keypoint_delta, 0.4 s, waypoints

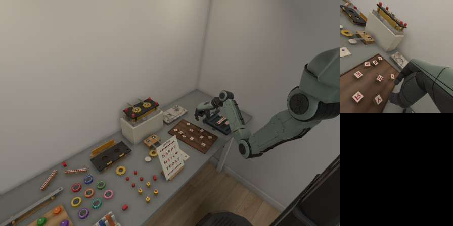R 265 825 989, 1 100 0, -86 1 51, 15, tips 20 32 149, 20 80 150, 8 53 89, -14 48 79. Base. Camera 931, 3 62 79, 100 -5 0

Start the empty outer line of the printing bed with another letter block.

R443514482499500502497500498t500500500i499499500m500500500r500500500 B500500500
